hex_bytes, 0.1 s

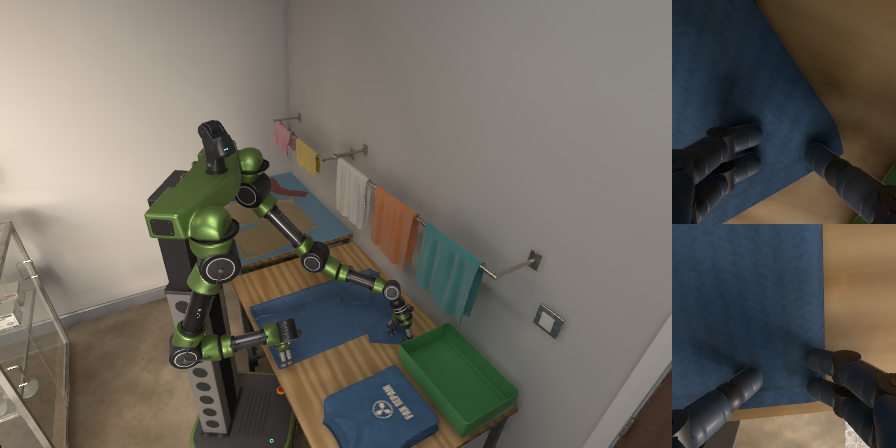R -181 1331 1062, 2 100 -2, 48 -3 -88, 30, tips 0 -24 145, 12 23 147, -12 23 147. L 305 1331 1188, -2 100 2, 72 3 -70, 29, tips 0 23 145, 12 -23 147, -12 -23 147. Base. Camera 1349, 1 54 84, 100 -3 0

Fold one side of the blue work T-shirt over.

8047F1802800800800F7C8008777C58007A47D98007A37D98017F6801800800800F818007907C78008587D98008577D9800800800
